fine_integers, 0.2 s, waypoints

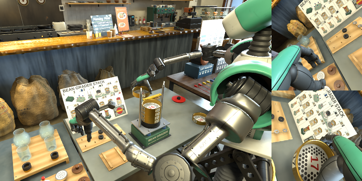R 568 -166 244, -3 -1 -100, 96 26 -3, 96, tips 15 -16 120, 21 114 119, 4 114 120, -12 112 119, -27 107 101. L 548 352 265, 0 1 -100, -91 41 0, 37, tips 15 -21 125, 24 -73 126, 6 -73 125, -10 -40 66, -21 -39 59. Base. Camera 64 758 790, 45 -77 -45, -86 -52 1
56767,-16627,24396,-18995,-24839,377,9600,1503,-1615,12011,2132,11378,11879,376,11410,12000,-1248,11240,11891,-2711,10660,10061,54821,35156,26492,-17004,26393,105,3669,1502,-2099,12478,2392,-7254,12552,599,-7282,12526,-995,-4018,6601,-2096,-3941,5934,0,0,0

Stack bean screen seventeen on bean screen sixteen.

50924,-10808,28396,-21437,-22594,479,9600,1464,86,12414,2021,9989,12307,370,10965,12030,-1251,11237,11895,-2777,10946,9840,54797,35088,26455,-17039,26439,-69,3647,1514,-2100,12483,2390,-7260,12550,596,-7252,12599,-1000,-4026,6608,-2139,-3936,5870,2,-64,-6
